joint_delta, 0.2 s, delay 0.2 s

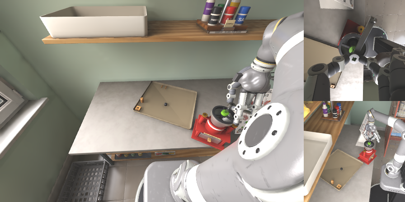R joints 32 -10 -6 106 -35 104 114, 334 -230 1132, -4 1 -100, -100 8 4, 21, tips 0 -24 175, 30 102 174, 0 20 178, -30 99 175. Torso joints 635. Base. Camera 19 153 1504, 68 -3 -73, -4 -100 0

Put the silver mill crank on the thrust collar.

R496491512513489483532485t500522491i500506495m500466484r500500500
